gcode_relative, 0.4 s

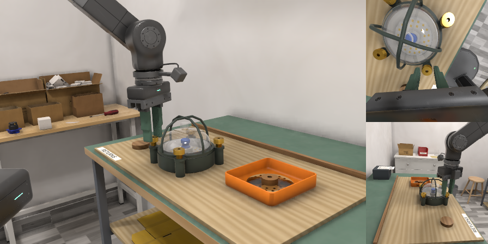R 473 152 79, 0 0 -100, -43 -90 0, 31. Camera 616 -608 298, -9 97 -24, 100 8 -5

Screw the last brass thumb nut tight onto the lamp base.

G91 G1 X-0.2 Y-0.1 Z11.0 A0.0 B0.1 C40.9 S31.0
